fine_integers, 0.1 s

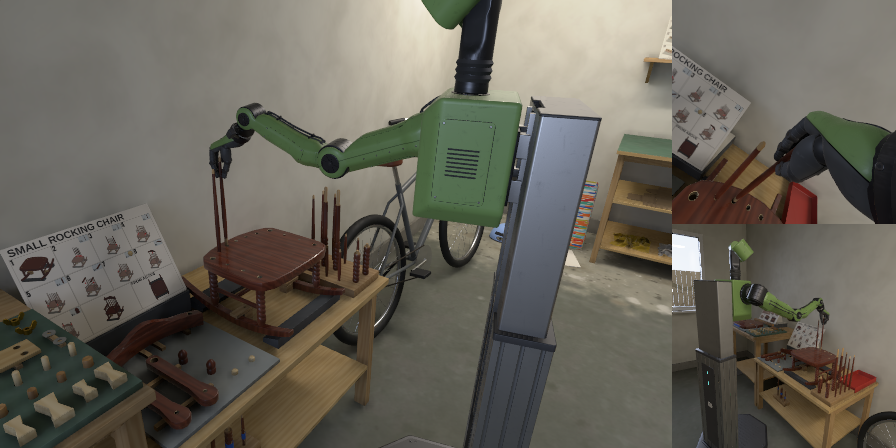R 764 -277 414, 7 -2 -100, 97 -24 7, 0, tips 14 41 124, 25 57 125, 7 55 125, -10 41 60. Base. Camera 17 917 838, 27 -88 -39, -95 -31 3
76438,-27671,41443,24306,18969,649,21,1413,4074,12448,2453,5693,12538,658,5497,12457,-992,4134,6046,0,0,0

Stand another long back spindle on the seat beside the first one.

76447,-27692,40827,24301,18947,650,0,1544,4569,12269,2320,5214,12368,658,5397,12457,-994,4134,6021,0,-1,0
